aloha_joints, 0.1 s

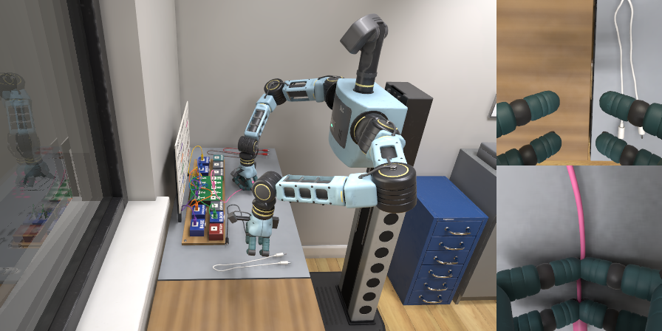R joints 77 40 -114 99 -106 61 -69, 425 -167 -9, 0 0 -100, 70 -71 0, 0, tips 19 -4 108, 19 6 108, -19 6 107, -19 -6 107. L joints 107 81 -121 112 -97 70 -58, 434 380 135, 12 0 -99, 0 -100 0, 27, tips 19 22 109, 19 -21 109, -19 -22 109, -19 21 109. Torso joints 739. Base. Camera 524 1173 854, -7 -87 -48, -100 6 4
[1.866, 1.416, -2.117, 1.951, -1.690, 1.214, -1.019, 0.24, 0.019, 0.022, 0.109, 0.019, -0.021, 0.109, -0.019, -0.022, 0.109, -0.019, 0.021, 0.109, 1.352, 0.704, -1.981, 1.729, -1.858, 1.063, -1.212, 0.00, 0.019, -0.004, 0.108, 0.019, 0.006, 0.108, -0.019, 0.006, 0.107, -0.019, -0.006, 0.107, 0.739, 0.000, 0.000, 0.000]

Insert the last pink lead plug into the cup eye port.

[1.867, 1.415, -2.117, 1.950, -1.690, 1.214, -1.019, 0.24, 0.019, 0.022, 0.109, 0.019, -0.021, 0.109, -0.019, -0.022, 0.109, -0.019, 0.021, 0.109, 1.349, 0.705, -1.983, 1.731, -1.861, 1.059, -1.210, 0.00, 0.019, 0.007, 0.098, 0.019, -0.012, 0.092, -0.019, -0.009, 0.093, -0.019, 0.010, 0.092, 0.739, 0.000, 0.000, 0.000]
